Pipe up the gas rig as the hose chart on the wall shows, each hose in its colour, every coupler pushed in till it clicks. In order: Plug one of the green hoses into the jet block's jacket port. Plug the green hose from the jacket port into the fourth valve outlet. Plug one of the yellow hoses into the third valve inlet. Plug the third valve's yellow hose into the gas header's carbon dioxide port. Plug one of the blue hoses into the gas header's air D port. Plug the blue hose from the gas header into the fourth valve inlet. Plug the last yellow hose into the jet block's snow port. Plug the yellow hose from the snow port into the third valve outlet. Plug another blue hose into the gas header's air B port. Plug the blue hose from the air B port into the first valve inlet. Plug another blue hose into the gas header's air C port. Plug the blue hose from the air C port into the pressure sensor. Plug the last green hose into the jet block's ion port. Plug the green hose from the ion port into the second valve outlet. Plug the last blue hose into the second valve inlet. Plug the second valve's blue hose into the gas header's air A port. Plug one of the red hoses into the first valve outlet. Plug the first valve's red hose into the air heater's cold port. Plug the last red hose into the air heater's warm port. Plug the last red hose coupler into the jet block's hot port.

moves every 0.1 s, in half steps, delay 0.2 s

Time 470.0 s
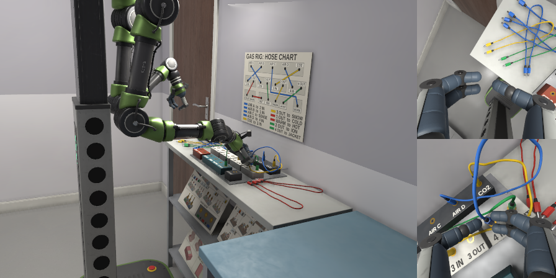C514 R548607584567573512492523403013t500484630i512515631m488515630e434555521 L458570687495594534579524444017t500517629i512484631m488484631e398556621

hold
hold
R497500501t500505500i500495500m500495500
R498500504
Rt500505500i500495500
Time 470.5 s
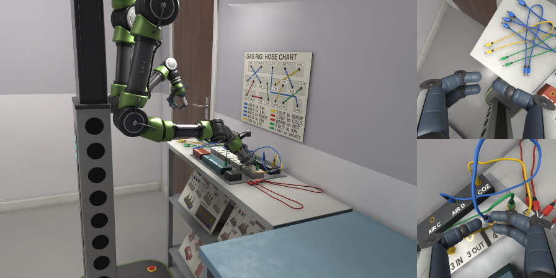C514 R547607584567573512492523403013t500484630i512515631m488515630e433554521 L458570687495594534579524444017t500517629i512484631m488484631e398556621

Rt500505500i500495500m500495500
Rt500505500i500495500m500495500
R498500499t500505500i500501500m500495500
R498504499t500500499i500501499m500495500
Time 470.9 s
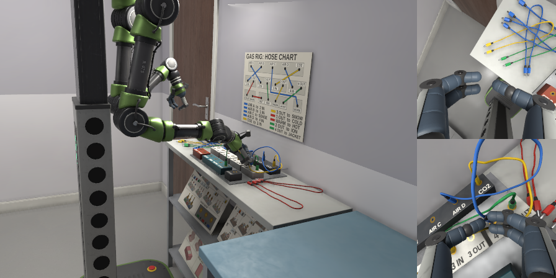C514 R547607585567573512492523403001t500491630i512509631m488510630e433554521 L458570687495594534579524444017t500517629i512484631m488484631e398556621

R497508496t500507495i500493496m500496497
R498514495t500507494i500491495
R498516495i500491496m500497497
R498520495
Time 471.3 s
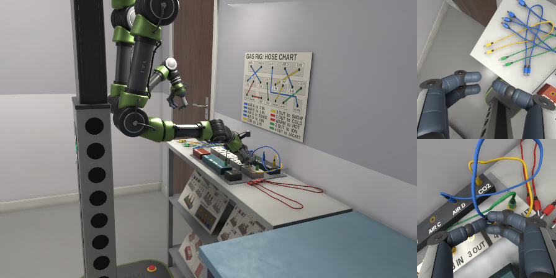C514 R547607585567573512492523403000t500493629i512510631m488504629e433554521 L458570687495594534579524444017t500517629i512484631m488484631e398556621

R498520495t500508496i500490496
R496520494m500498499
R494520495t500509495i500490495
hold
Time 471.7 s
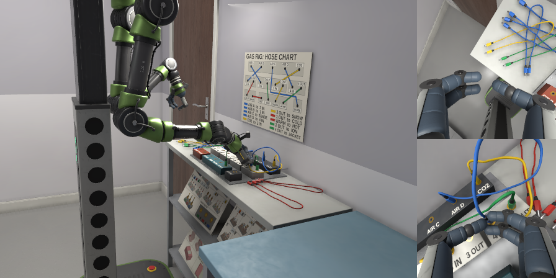C514 R547608584568572512492523403000t500493628i512510631m488503628e433554521 L457570687496594534579524444017t500517629i512484631m488484631e398556621

R498518495t500511493i500489494m500497498
hold
hold
R499512497t500512492i500488494m500497498
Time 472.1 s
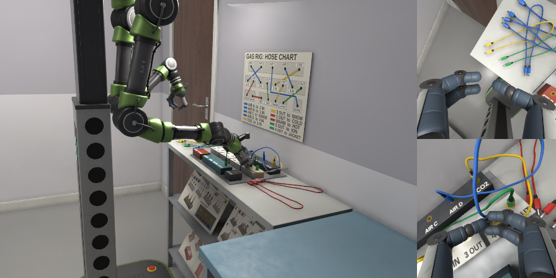C514 R547609584568572512492524403000t500493628i512510631m488502627e433554521 L458570687495594534579524444017t500517629i512484631m488484631e398556621

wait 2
R501506498t500513492i500487493m500497498
R500500500t500508494i500491495m500501499
R500496500t500498499i500500498m500509502
R500492500t500491501i500505499m500514503
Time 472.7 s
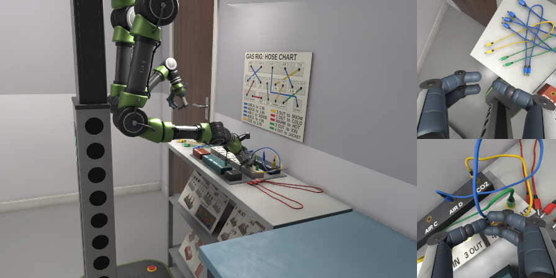C514 R547609584568573512492523403000t500493628i512510631m488501627e433554521 L458570687495594534579524444017t500517629i512484631m488484631e398556621

R496482498t500489502i500506499
R487468498i500506501m500508502
R471448494t500496501
R457430492
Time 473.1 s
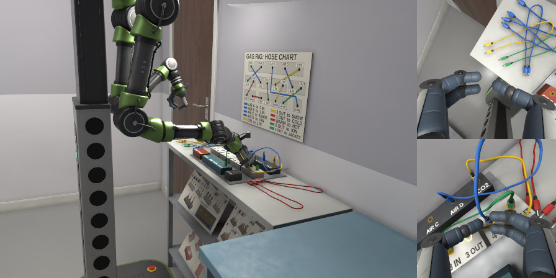C514 R547607584567573512492523403012t500485629i512514630m488514630e433554521 L458570687495594534579524444017t500517629i512484631m488484631e398556621

R451414491
R455408491
R465402493
R476406494
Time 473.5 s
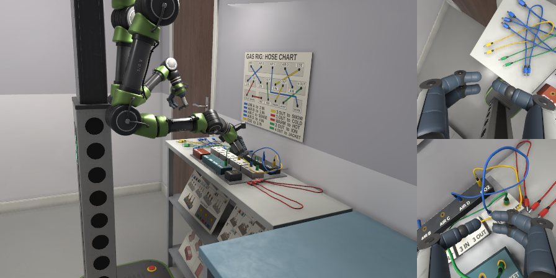C514 R540594583567573512492523403016t500483629i512516631m488516630e426552516 L458570687495594534579524444017t500517629i512484631m488484631e398556621

R486430497
R492462498
hold
R498496499
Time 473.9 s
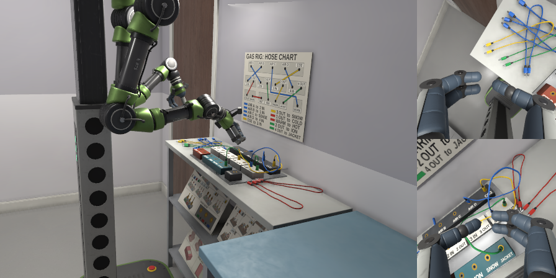C514 R536582582567573512492523403016t500483629i512516631m488516630e424551514 L458570687495594534579524444017t500517629i512484631m488484631e398556621

hold
hold
R495474504493494492500
R490454511485486486500
R484446519475476474500
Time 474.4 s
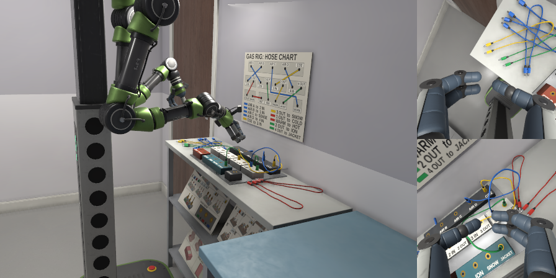C514 R536581582567573512492523403016t500483629i512516631m488516630e424551514 L458570687495594534579524444017t500517629i512484631m488484631e398556621

R478458525468470466500
R477474528465464459500
R476486530463462459500
R477496528464462457500
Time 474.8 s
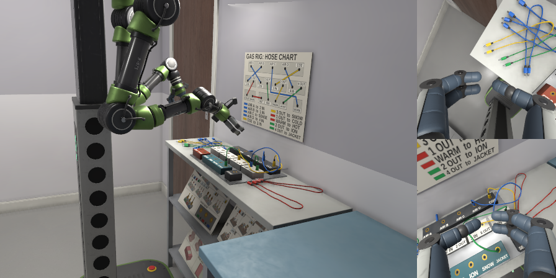C514 R534574585576564511507509401016t500483629i512516631m488516630e425550511 L458570687495594534579524444017t500517629i512484631m488484631e398556621

R477500528464462457500
R476504530465460458500
R476504530465460458500
R477506528465460458500
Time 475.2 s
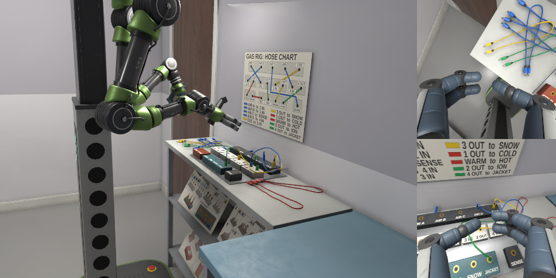C514 R530572591587545518530481406016t500483629i512516631m488516630e425548504 L458570687495594534579524444017t500517629i512484631m488484631e398556621

R477506528466460456500
R477506527466460456500
R477506527469458455500
R477506527469458455500
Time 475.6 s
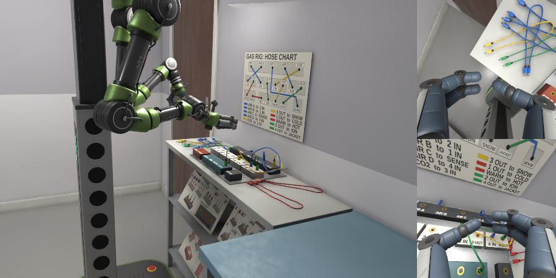C514 R527573596591530530541458419016t500483629i512516631m488516630e426548501 L458570687495594534579524444017t500517629i512484631m488484631e398556621

R477504527469458455500
R479504528469458455500
R479504528469458455500
R481504528469458455500
